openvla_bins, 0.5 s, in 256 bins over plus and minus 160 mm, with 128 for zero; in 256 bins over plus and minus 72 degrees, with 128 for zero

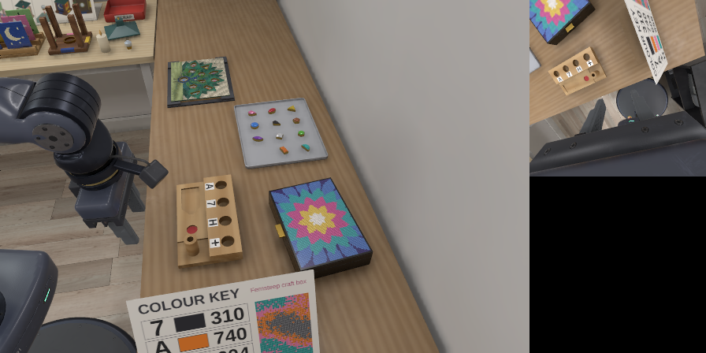R -202 69 625, 10 62 78, 2 78 -62, 48. Base. Camera 758, -2 -71 -70

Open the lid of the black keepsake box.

155 194 97 131 128 125 110 128 128 128
